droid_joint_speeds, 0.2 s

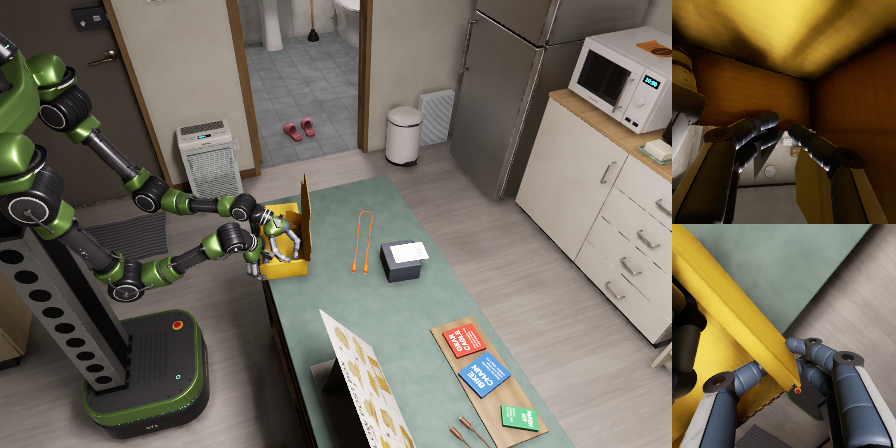R joints 0 10 102 24 -80 131, 586 -190 866, 11 -10 -99, -67 -75 1, 0, tips 0 -7 141, 12 10 143, -12 5 143. L joints -27 26 71 2 -29 -114, 689 -187 918, 26 -81 -52, 96 29 2, 10, tips 0 13 145, 12 -14 147, -12 -14 147. Torso joints 613. Base. Camera 598 -1238 2064, 17 70 -69, 97 -25 -2

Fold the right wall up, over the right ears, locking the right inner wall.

[0.00, 0.01, -0.01, 0.00, 0.00, 0.00, 1.00, 0.000, 0.000, 0.000, 0.000, 0.000, 0.000, 0.000, 0.000, 0.000, 0.00, 0.01, -0.12, -0.03, 0.11, 0.04, 0.92, 0.000, 0.000, 0.000, 0.000, 0.005, 0.003, 0.000, 0.000, 0.000, 0.000, 0.000, 0.000, 0.00]
